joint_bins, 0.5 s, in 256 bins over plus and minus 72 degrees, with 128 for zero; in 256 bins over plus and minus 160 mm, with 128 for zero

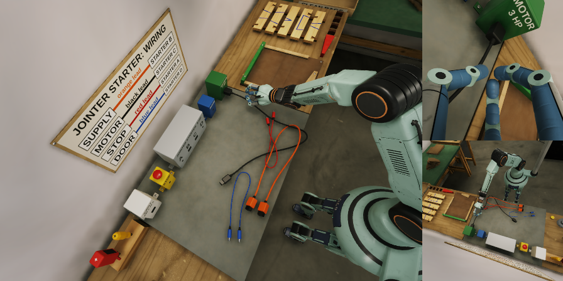R joints 30 40 101 -38 -29 90, 626 -306 104, 82 -17 -55, 7 -92 39, 10, tips 0 -15 143, 9 5 142, -11 6 142. Torso joints 281. Base. Camera 415 275 908, 29 -31 -91, -87 -48 -11

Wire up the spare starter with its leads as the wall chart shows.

117 115 149 209 136 80 45 128 122 132 137 134 133 120 133 133 128 128 128 128
